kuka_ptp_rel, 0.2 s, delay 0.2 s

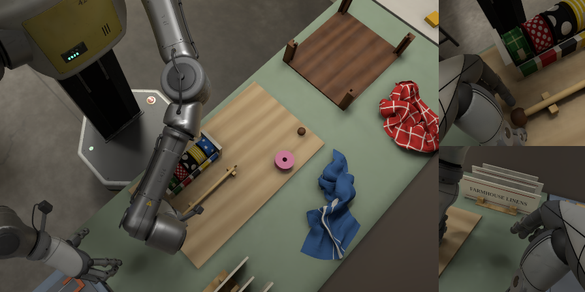R joints 81 96 -116 129 20 -17 109, 538 -326 146, 0 42 -91, 100 -1 0, 104, tips 9 -10 133, 25 111 135, 7 112 136, -12 113 131. L joints 89 -3 -87 48 111 -92 -110, 598 -129 50, 25 17 -95, 97 0 26, 21, tips 14 -24 134, 17 -77 136, 7 -47 80, -11 -43 72. Torso joints 760. Base. Camera 798 -164 1093, -25 24 -94, 69 72 0

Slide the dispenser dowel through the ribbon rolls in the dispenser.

R: PTP_REL {A1 -0.07, A2 -0.04, A3 0.05, A4 -0.03, A5 -0.06, A6 -0.01, A7 0.06}
L: PTP_REL {A1 -1.05, A2 -0.02, A3 1.94, A4 0.10, A5 -2.29, A6 -0.93, A7 0.35}
L: GRIP(0.0)
L: SET_thumb({thumb_x -0.4, thumb_y -2.3, thumb_z -0.8})
L: SET_index({index_x 0.6, index_y 6.2, index_z -1.3})
L: SET_middle({middle_x 0.0, middle_y -0.1, middle_z -1.2})
